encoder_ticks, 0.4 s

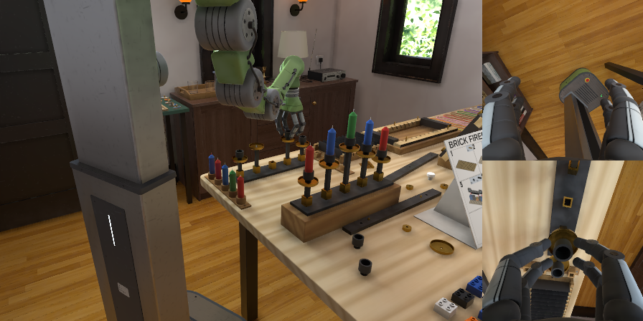R joints -10 23 27 59 127 139 62, 595 -107 149, 1 0 -100, 25 97 0, 34, tips 18 -25 147, 18 25 147, -18 25 147, -18 -25 146. L joints 80 -45 64 91 57 -144 111, 129 465 127, 0 0 -100, 70 -71 0, 126, tips 18 74 147, 18 -74 147, -18 -74 147, -18 74 147. Torso joints 745. Base. Camera -593 -709 599, 75 53 -40, 57 -82 -2
1934,2312,2356,2714,3491,3626,2748,34,18,-25,147,18,25,147,-18,25,147,-18,-25,146,2958,1540,2779,3084,2692,415,3311,126,18,74,147,18,-74,147,-18,-74,147,-18,74,147,745,0,0,2048

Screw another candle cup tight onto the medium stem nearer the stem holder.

1930,2270,2445,2652,3513,3601,2182,34,18,-26,147,18,25,147,-18,24,147,-18,-24,147,2958,1540,2779,3084,2692,415,3312,126,18,74,147,18,-74,147,-18,-74,147,-18,74,147,745,0,0,2048
